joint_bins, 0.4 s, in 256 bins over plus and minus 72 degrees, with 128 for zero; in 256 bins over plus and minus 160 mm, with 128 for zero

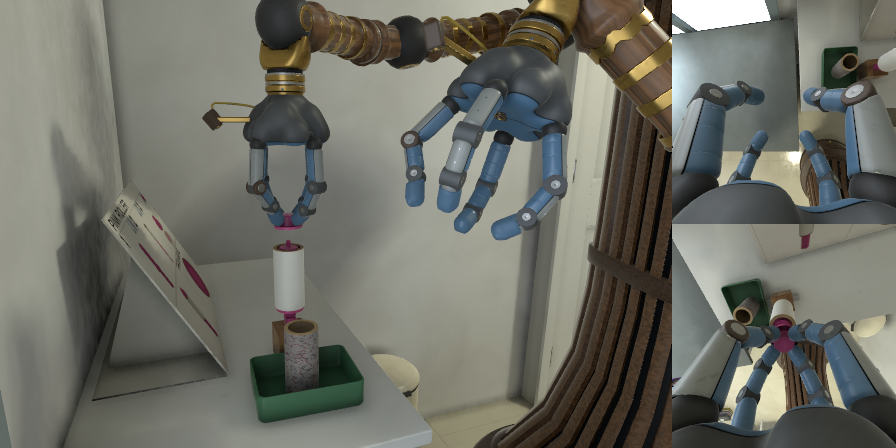R joints -15 81 -83 45 78 -88 -168, 744 255 250, 1 0 -100, -66 -75 0, 23, tips 0 -21 178, 22 0 177, 0 22 178, -22 0 177. L joints 88 34 -72 138 27 -115 155, 544 480 302, 43 22 -88, 78 -57 24, 78, tips 0 49 179, 48 0 179, 0 -49 178, -49 0 179. Torso joints 501. Camera 698 944 394, -4 -97 -23, -100 4 0

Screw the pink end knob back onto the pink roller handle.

128 128 128 128 128 128 128 11 128 128 128 128 128 128 128 128 128 128 128 128 128 128 128 128 128 128 128 102 128 128 128 128 128 128 128 128 128 128 128 128 128
